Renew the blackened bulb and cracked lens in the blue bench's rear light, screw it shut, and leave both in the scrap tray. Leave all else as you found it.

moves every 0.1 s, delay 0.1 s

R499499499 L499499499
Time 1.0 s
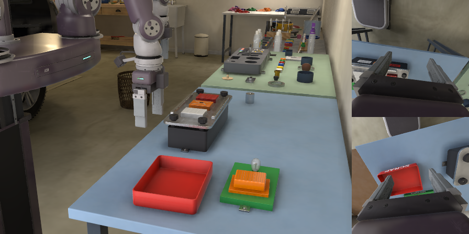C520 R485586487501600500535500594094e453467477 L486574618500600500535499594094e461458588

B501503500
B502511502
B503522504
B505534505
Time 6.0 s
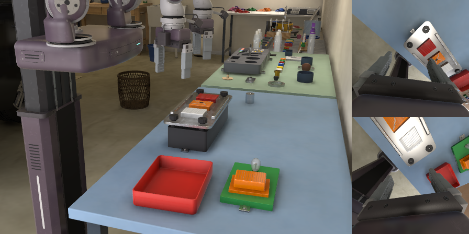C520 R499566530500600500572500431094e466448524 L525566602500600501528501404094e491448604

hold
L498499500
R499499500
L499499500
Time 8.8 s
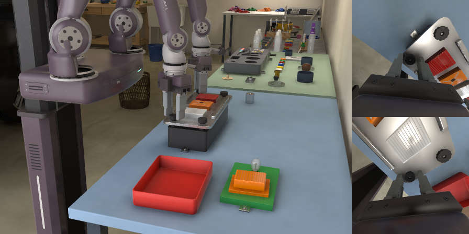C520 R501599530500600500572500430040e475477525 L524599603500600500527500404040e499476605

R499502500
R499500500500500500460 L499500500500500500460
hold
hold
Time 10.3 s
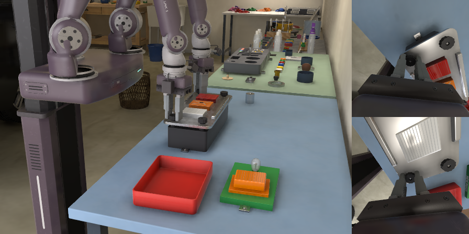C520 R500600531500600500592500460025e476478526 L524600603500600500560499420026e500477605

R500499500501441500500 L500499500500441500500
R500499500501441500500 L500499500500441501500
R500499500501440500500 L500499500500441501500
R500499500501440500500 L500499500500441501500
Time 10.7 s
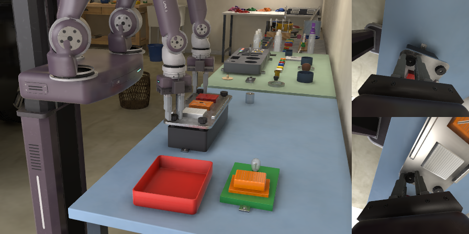C520 R500600531500600500589500545025e475478526 L524600603501600499600499496026e500477605

R500499500501441500500 L500499500500441501500
R500499500501441500500 L500499500500441501500
R500499500501441499500 L500499500500441500500
R500499500501442499500 L500499500500441500500
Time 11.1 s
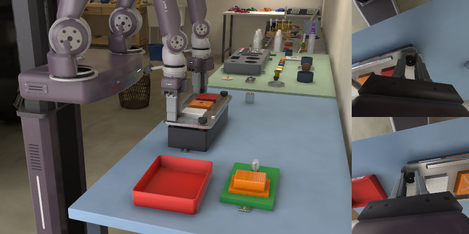C520 R500600531500600500520500598025e475478526 L524600603500600500566500575026e501477604

R500499500501442499500 L500499500500441500500
R500499500501441500500 L500499500500441500500
R500499500501441500500 L500499501500441500500
R500499500501441500500 L500499501500441500500
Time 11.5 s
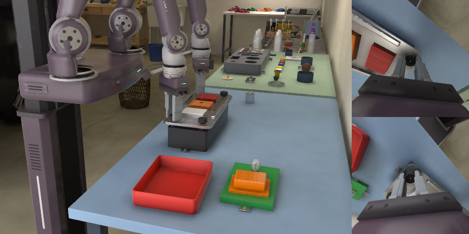C520 R500600531500600500446500584025e475478526 L524600603500600500494500600026e501477604

R500499500501441500500 L500499501500441500500
R500499500501441500500 L500499501500441500500
R500499500501441500500 L500499501500441500500
R500499500501442500500 L500499501500441500500
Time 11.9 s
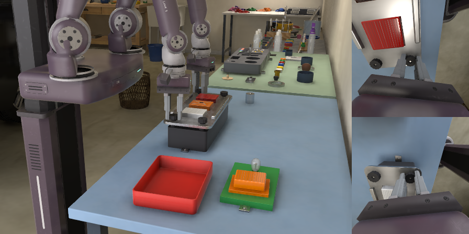C520 R500600531500600499400500499025e475478526 L524600603501600500413501549026e501477604

R500499500501442500500 L500499501500441501500
R500499500501441500500e504499500 L500499501500441501500e500500501
R500499500501441500500 L500499501500441500500
R500499500501445500500 L500499501500446500500
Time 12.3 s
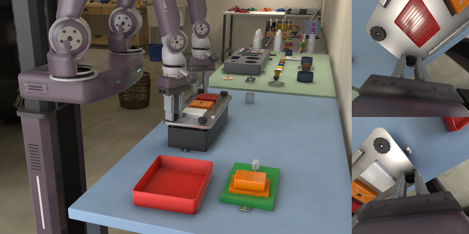C520 R500600531500600500438500422025e475478526 L524600603501600500407500463026e501477604

R500499500500466500500 L500499501500466500500
R500499500500488500513 L500499501500488500512
hold
R499500500 L499499501500500500500
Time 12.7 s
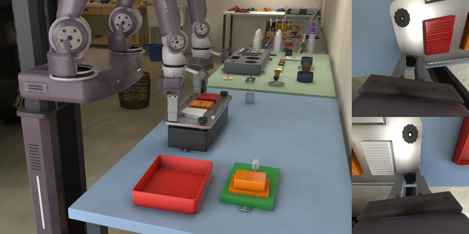C520 R501600531500600500486500401038e475478526 L524600603501600500438500421032e501477604

hold
R498499500500504500500 L499499499500504500500
R498499500500524500500 L499499499500524500500
R499499500500545500500 L499499500500545500500
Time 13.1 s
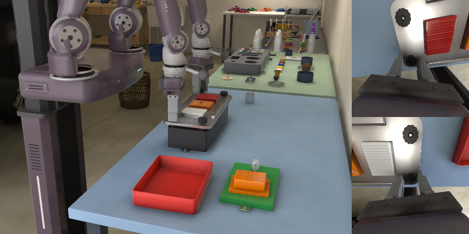C520 R501600531500600500484500401038e476478526 L525600603501600500436500423038e501477605

R499500500500555500500 L499499500500555500500
R499500500500557500500 L499499500500556500500
R499499499499557500500 L499500500500556500500
R499499499499557500500 L498500500500557500500
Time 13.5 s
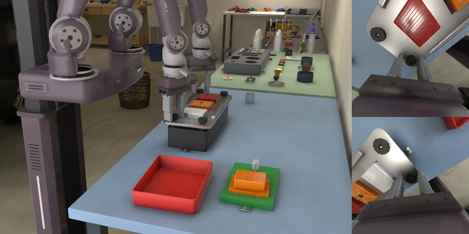C520 R501600531500600500420500440038e476478526 L525600603500600500401500487038e501477605

R499499500500556500500 L498499500500557500500
R498499500500556500500 L499499499500556500500
R499499500499557500500 L499499499500556500500
R499499500499557500500 L499499500499557500500
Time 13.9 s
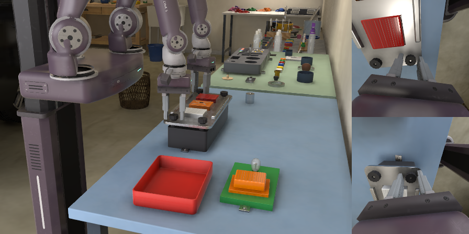C520 R501600531500600500401500510038e476478526 L525600603500600500419500558038e501477604

R499500500500556500500 L499499500499557500500
R499500500500556500500 L499499500500556500500
R499499499500557500500 L499499500500557500500
R499499499500557500500 L499499500500557500500
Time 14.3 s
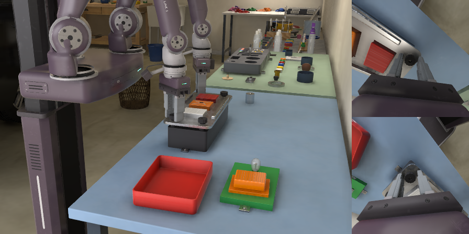C520 R501600531500600500452500587038e476478526 L525600603500600500501500600038e501477605

R498499500500556500500 L498499500500556499500
R498499500500556500500 L498499500500556499500
R499499500500557500500 L499499500500557500500
R499500500500557500500 L499499499500557500500
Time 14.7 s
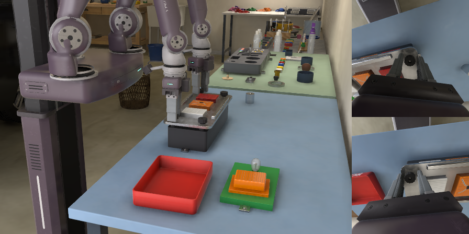C520 R501600531500600500534500594038e476478526 L524600603500600500576500564038e500477605

R499500500500556500500 L499499499500556500500
R499499500500556500500 L499499500500556500500
R499499500499556500500 L499499500500557499500
R498499500499553500500 L499499500500553499500
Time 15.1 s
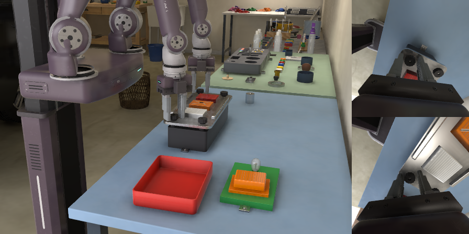C520 R501600531500600500594500535038e476478526 L524600603500600500599500484038e500477605

R498499500500533500500 L499499500500533500500
R499499499500512500462 L499499500500511500462
hold
R499500500
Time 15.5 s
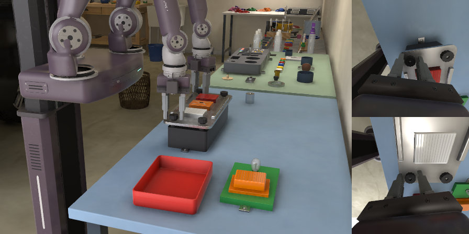C520 R501600531500600500599500485036e476477526 L524600603500600500578500438026e500477605

hold
R500500500501495499500 L499499500500496500500
R500500500501475499500 L499499500500476500500
R500500500500455500500 L499499500500455500500
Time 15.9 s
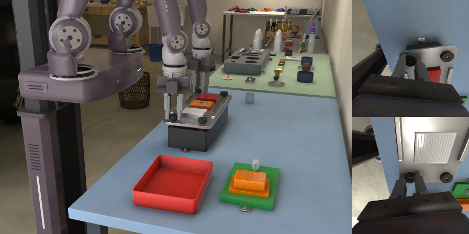C520 R500600531500600500599500486025e476477526 L524600603500600500579500439026e500477605

R500500500500445500500 L499499499500445500500
R500500500501443500500 L500499499500444500500
R500500500501443500500 L500499499500444500500
R500500500501443500500 L500499499500443500500
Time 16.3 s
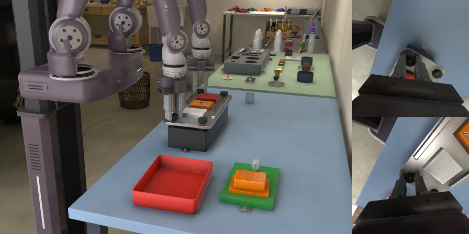C520 R500600531500600500581500558025e476478526 L524600603500600500599500511026e500477605

R500500500501443500500 L500499499500443500500
R500500500501443500500 L500499500500444500500
R500500500501443500500 L501499500500444500500
R500500500501443500500 L501499500500443500500
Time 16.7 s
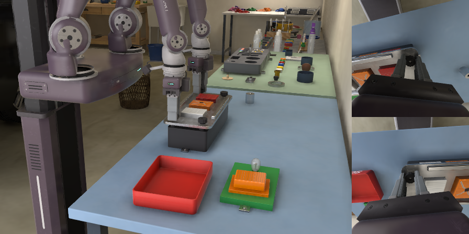C520 R500600531500600500519500598025e475478526 L524600603500600499565500576026e500477605

R500500500501444500500 L501499500500443500500
R500500500501444500500 L501499500500444500500
R500500500501443500500 L501499501500444500500
R500500500501443500500 L501499501500443500500
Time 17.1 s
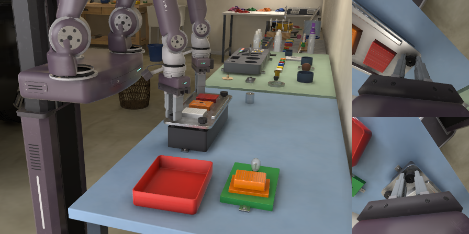C520 R500600531500600499430501572025e475478526 L524600603501600499475501597026e501477605

R500500500501444500500 L501499501500443500500
R500500500501444500500 L501499501501443501500
R500500500501443500500 L501499501501444501500
R500500500501443501500 L500499501500444500500
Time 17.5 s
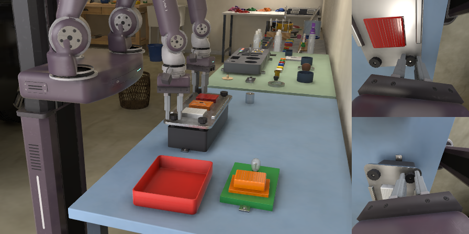C520 R500600531501600499400501494025e475478526 L524600603500600500410500544026e501477604

R500500500501444501500 L500499502500443500500
R500500500501444500500 L500499502501443500500
R500500500500443500500 L500499502501444500500
R500500500500447500500 L499499501500448500500
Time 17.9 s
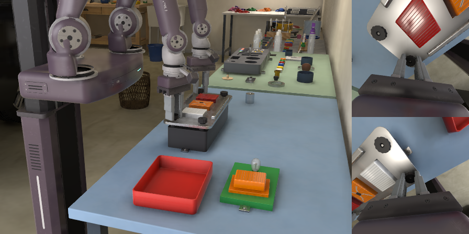C520 R500600531500600500439500421025e475478526 L524600603500600500408500461026e501477604

R500500500501467500500 L499499501500467500500
R500500500500488500513 L499499501500488500512
hold
hold
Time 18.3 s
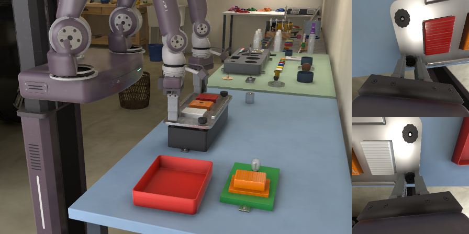C520 R500600531500600500485500401025e475478526 L524600603501600499438500422026e501477604

hold
R498499500
hold
hold
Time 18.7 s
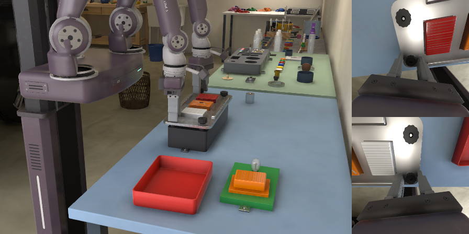C520 R501600531500600500486500401038e475478526 L525600603501600499438500421038e501477605

hold
R499499500500524500500 L499500500500524500500
R499499500500548500500 L499500500500548500500
R499499500500556500500 L499499500500556500500
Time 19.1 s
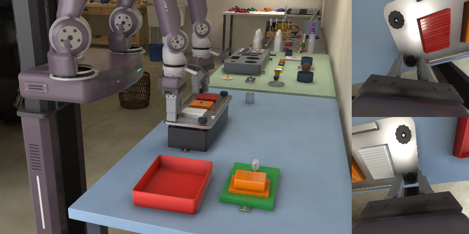C520 R501600531500600500462500408038e475478526 L525600603500600500421500439038e501477605

R499499499500556500500 L499499500500556500500
R499500499499557500500 L499499500500556500500
R499500500499557500500 L499499500500556500500
R499499500500556500500 L499499499500557500500
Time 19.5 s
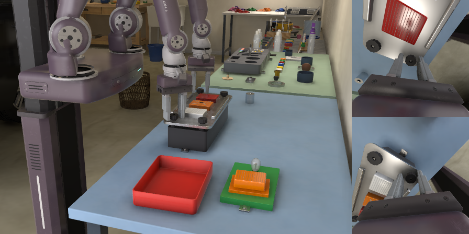C520 R501600531500600500405500468038e475478526 L525600603500600500402500519038e501477605

R498499500500556500500 L499499499500557500500
R498499500499557500500 L499499500499556500500
R499500500499556500500 L499499500499556500500
R499500500500556500500 L499499500500557499500
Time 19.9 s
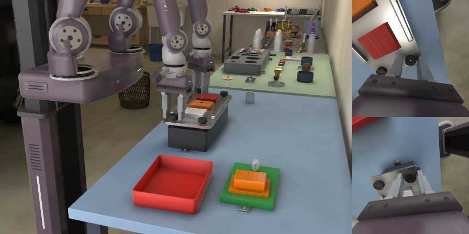C520 R501600531500600500414500551038e475478526 L525600603500600500450500587038e501477605

R499499500500557500500 L499499500500557499500
R499499499500557500500 L499499500500556500500
R499499499500556500500 L499499500500556500500
R499500500500557500500 L499499500500557500500
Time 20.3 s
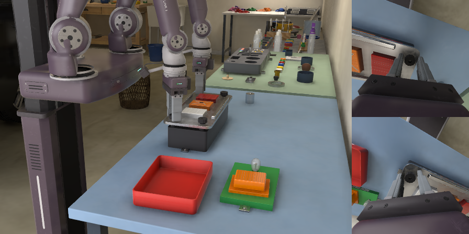C520 R501600531500600500482500598038e475478526 L525600603500600500533500594038e501477605

R499500500500557500500 L499499500500557500500
R499499500500556500500 L499499500500556500500
R498499500500556500500 L498499499500556499500
R498499500500556500500 L498499499500557499500
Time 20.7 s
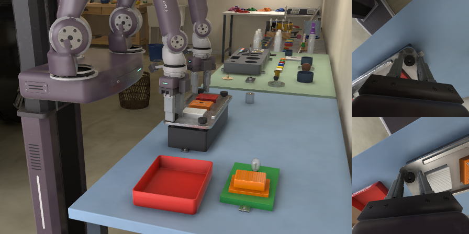C520 R501600531500600500562500578038e475478526 L525600603500600500593500537038e501477605

R499499500500557500500 L499499500500557500500
R499499499500557500500 L499499500500556500500
R499499499500552500500 L499499500500552500500
R499499500500533500500 L499499500500533500500
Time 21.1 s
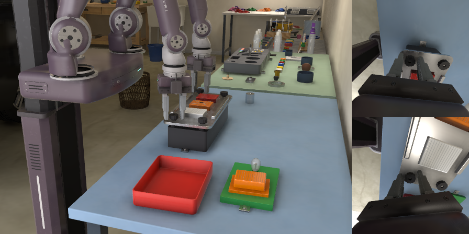C520 R501600531500600500600500505038e475478526 L525600603500600500589500455038e501477605

R499500500500512500462 L499499500500512500462
hold
R499499500
hold
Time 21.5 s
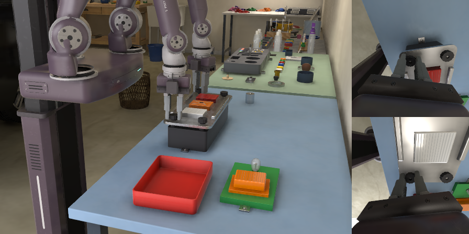C520 R500600531500600500599500485025e475478526 L524600603500600500578500438026e501477605

R500499500500495500500 L499499500500495499500
R500499500500476500500 L499499500500476499500
R500499500500455499500 L499499499500455500500
R500499500500445499500 L499499499500445500500
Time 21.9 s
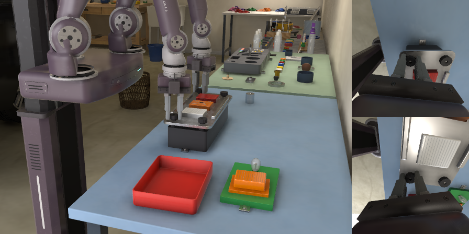C520 R500600531500600500600500500025e475478526 L524600603500600500587500451026e500477605

R500499500501443499500 L499499499500444500500
R500499500501443500500 L500499499500444500500
R500499500501443500500 L500499499500443500500
R500499500501443500500 L500499499500443500500
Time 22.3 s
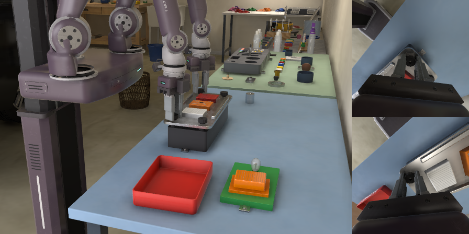C520 R500600531500600500567500575025e475478526 L524600603500600500595500532026e500477605

R500499500501443500500 L501499499500444500500
R500499500501444499500 L501499500500444500500
R500499500501444499500 L501499500500443500500
R500499500501443500500 L501499500500443500500
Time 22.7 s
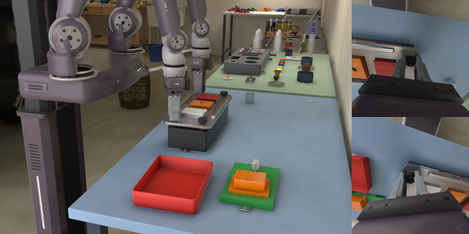C520 R500600531500600500477500597025e475478526 L524600603500600499528500596025e501477605

R500499500501443500500 L501499500501443500500
R500499500501444500500 L501499501501443500500
R500499500501444500500 L501499501500444500500
R500499500501443500500 L500499501500444500500
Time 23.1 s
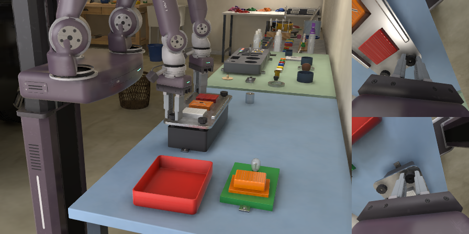C520 R500600531500600499411501546025e475478526 L524600603500600500446500584025e501477604

R500499500501443500500 L500500501500443500500
R500499500501443500500 L500500501501443500500
R500499500501444501500 L500499501501443500500
R500499500501444501500 L500499501500444500500
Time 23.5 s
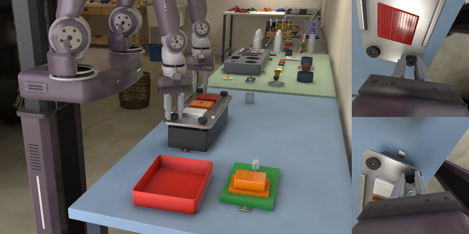C520 R500600531501600500404501473025e475478526 L524600603500600500403500524025e501477604

R500499500501443500500 L500499501500444500500
R500499500501443500500 L500499501500443500500
R500499500501447500500e503498500 L500500501500447500500e499500501
R500499500500468500500 L500500501500467500500
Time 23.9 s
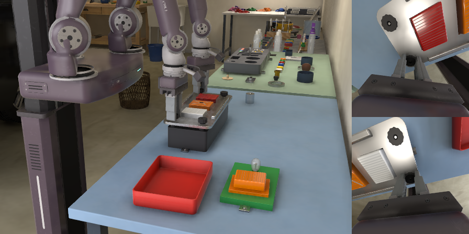C520 R500600531500600500467500406025e475478526 L524600603501600499424500435025e501476605

R500499500500489500513 L500500501500488500513
hold
hold
hold
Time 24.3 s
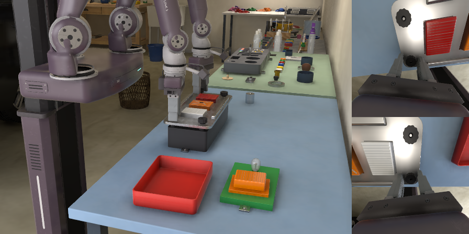C520 R501600531500600500486500401038e475477526 L525600603501600499439500421038e501477605

R498499500500504500500 L498498499500505500500
R498499500500524500500 L498498499500524500500
R498499500500545500500 L499499500500545500500
R499500500500555500500 L499500500500555500500
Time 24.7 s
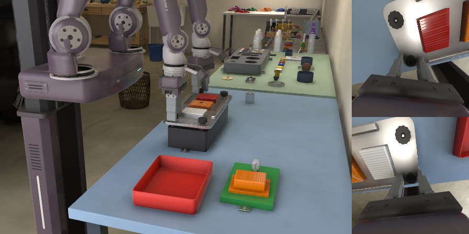C520 R501600531500600500471500404038e475477526 L524600603500600499427500432038e501477605

R499500499499556500500 L499499500500556500500
R499499499499556500500 L499499500500556500500
R499499500500557500500 L499499500500557500500
R499499500500557500500 L498499500500557500500
